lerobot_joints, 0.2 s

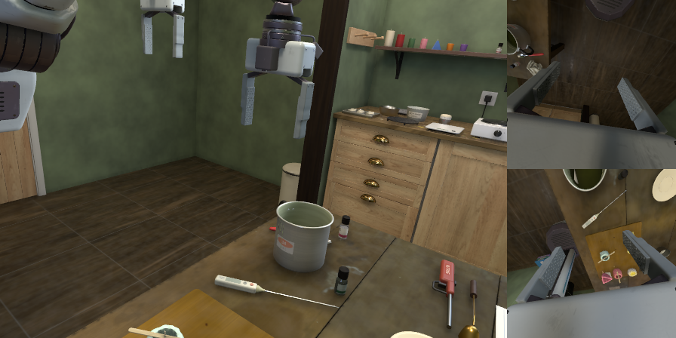R joints -9 130 5 111 -68 35 123, 375 -467 343, 0 0 -100, 0 -100 0, 104. L joints 155 -12 -134 88 -24 64 -155, 438 -80 442, 0 0 -100, 0 100 0, 104. Torso joints 741. Camera -124 -798 467, 76 56 -33, 61 -79 8
{"right_j1.pos": -8.6, "right_j2.pos": 130.3, "right_j3.pos": 4.8, "right_j4.pos": 110.7, "right_j5.pos": -68.1, "right_j6.pos": 34.6, "right_j7.pos": 122.6, "right_grip.pos": 100, "left_j1.pos": 155.3, "left_j2.pos": -11.7, "left_j3.pos": -133.6, "left_j4.pos": 88.4, "left_j5.pos": -24.0, "left_j6.pos": 64.4, "left_j7.pos": -155.3, "left_grip.pos": 100, "t1.pos": 740.5}

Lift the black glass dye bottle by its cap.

{"right_j1.pos": -8.4, "right_j2.pos": 130.6, "right_j3.pos": 4.9, "right_j4.pos": 110.7, "right_j5.pos": -68.2, "right_j6.pos": 34.9, "right_j7.pos": 122.6, "right_grip.pos": 100, "left_j1.pos": 155.4, "left_j2.pos": -11.5, "left_j3.pos": -133.3, "left_j4.pos": 88.1, "left_j5.pos": -24.6, "left_j6.pos": 64.7, "left_j7.pos": -155.6, "left_grip.pos": 100, "t1.pos": 716.6}
